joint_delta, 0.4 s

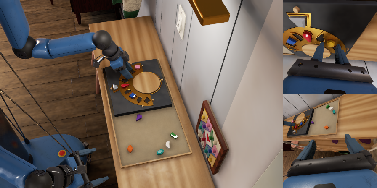R joints 17 -5 108 51 -81 132, 497 -161 989, 49 66 -58, 64 -72 -28, 94. L joints 13 -8 112 -2 -79 4, 470 317 930, 42 13 -90, -30 95 0, 37. Torso joints 787. Base. Camera 752 -556 1981, -15 58 -80, 97 25 0

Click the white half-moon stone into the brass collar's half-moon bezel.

R500500499500500500500 L499503507500488500501 B500500500
